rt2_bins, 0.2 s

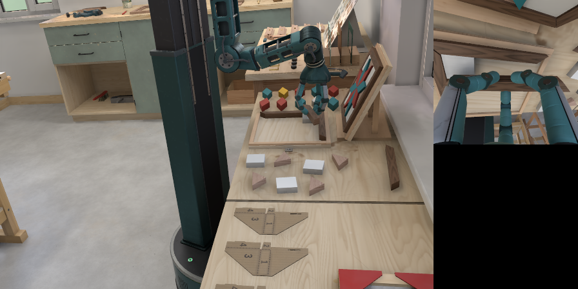R 323 85 84, 0 -19 -98, 5 -98 19, 25, tips 0 -21 151, 16 9 151, -21 12 152. Base. Camera 839 -1175 635, -54 73 -43, 83 55 -11

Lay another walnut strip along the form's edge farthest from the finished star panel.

0 114 101 121 143 133 111 237 128 128 128 128 128 128 128 128 128 128 128 128
